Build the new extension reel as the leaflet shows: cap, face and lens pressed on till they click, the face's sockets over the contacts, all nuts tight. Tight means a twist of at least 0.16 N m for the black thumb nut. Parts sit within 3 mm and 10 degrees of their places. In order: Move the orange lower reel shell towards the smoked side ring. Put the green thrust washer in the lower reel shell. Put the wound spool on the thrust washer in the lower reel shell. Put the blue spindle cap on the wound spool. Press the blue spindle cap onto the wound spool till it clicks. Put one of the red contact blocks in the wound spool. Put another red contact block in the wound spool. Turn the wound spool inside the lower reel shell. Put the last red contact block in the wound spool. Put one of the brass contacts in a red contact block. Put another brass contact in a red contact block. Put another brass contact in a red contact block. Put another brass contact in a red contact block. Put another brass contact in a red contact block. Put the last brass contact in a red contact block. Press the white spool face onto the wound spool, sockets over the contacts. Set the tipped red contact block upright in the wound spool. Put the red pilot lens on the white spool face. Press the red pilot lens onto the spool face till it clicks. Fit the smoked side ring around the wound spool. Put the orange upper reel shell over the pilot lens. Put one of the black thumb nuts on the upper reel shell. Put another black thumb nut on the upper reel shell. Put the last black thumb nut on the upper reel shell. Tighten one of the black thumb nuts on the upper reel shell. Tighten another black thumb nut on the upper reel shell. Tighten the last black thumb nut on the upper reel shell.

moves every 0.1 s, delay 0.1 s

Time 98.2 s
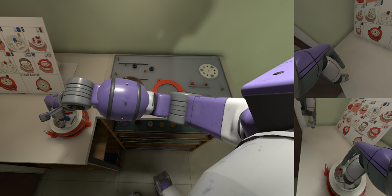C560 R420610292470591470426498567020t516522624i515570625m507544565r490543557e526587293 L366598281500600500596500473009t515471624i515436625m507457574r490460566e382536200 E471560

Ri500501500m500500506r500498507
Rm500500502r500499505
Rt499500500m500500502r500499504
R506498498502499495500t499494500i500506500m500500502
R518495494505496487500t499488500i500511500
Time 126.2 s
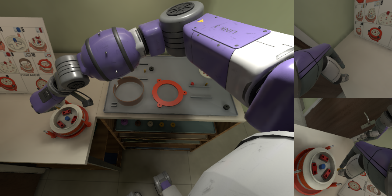C560 R417611302471590532418493444000t515537625i516554626m506544566r490541559e519548320 L366598281500600500596500473009t515471624i515436625m507457574r490460566e382536200 E471560

R500522500
R501515500
R501508500
R500503500
R500503500
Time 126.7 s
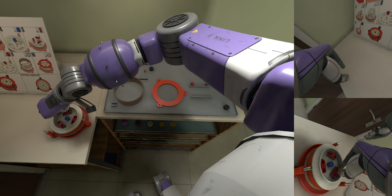C560 R417617302471590533417494444000t515537625i516554626m506544566r490541559e518552319 L366598281500600500596500473009t515471624i515436625m507457574r490460566e382536200 E471560

R500503500
hold
hold
hold
Rt501503499i501497499
Rt500501500i500499500
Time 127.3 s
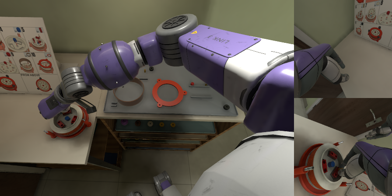C560 R417618302471590533418494444000t515537625i516555626m506544566r490541559e518552318 L366598281500600500596500473009t515471624i515436625m507457574r490460566e382536200 E471560

Rt500499500i500501500
Rt500498500i500501500
Rt500497500i500502500
Rt500497500i499503500
Rt500496500i499505500m500500502r500499503
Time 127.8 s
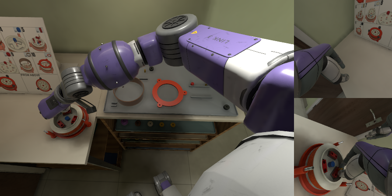C560 R417618302471590533418494444002t514534625i516557626m506544566r490541559e518552318 L366598281500600500596500473009t515471624i515436625m507457574r490460566e382536200 E471560

Rt501496499i500504499m500500505r500499504
Ri500502499m500500505r500499505
Rm500500505
Rt500501500m500500502r500500502
Rm500500502r500500501
Rr500500501
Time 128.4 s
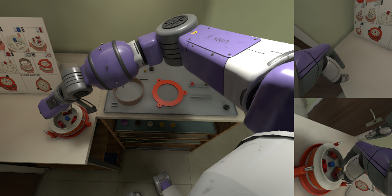C560 R417618302471590533417494444006t515531624i516560625m507544574r490540566e518552318 L366598281500600500596500473009t515471624i515436625m507457574r490460566e382536200 E471560

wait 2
R500490500
R502480501
R512473506500503500500t500501500
R526474511500507500500
R541482518500511500500
